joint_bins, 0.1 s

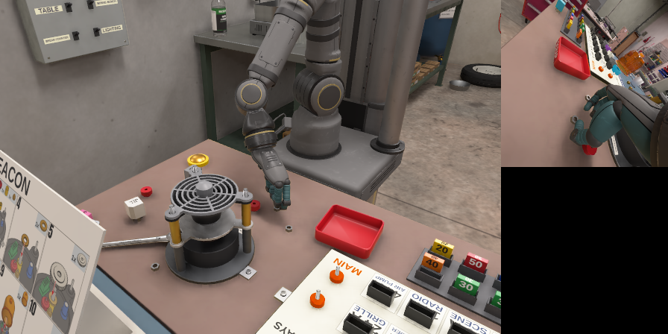R joints 29 -3 28 139 59 39 -106, 362 95 18, -1 -1 -100, 51 86 -1, 12, tips 15 22 91, 14 57 91, 5 37 62. Torso joints 487. Base. Camera 852 441 470, -65 -55 -52, -64 77 -2

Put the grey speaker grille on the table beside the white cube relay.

128 128 128 128 127 128 129 38 128 128 128 128 128 128 128 128 128 128 128 128 128
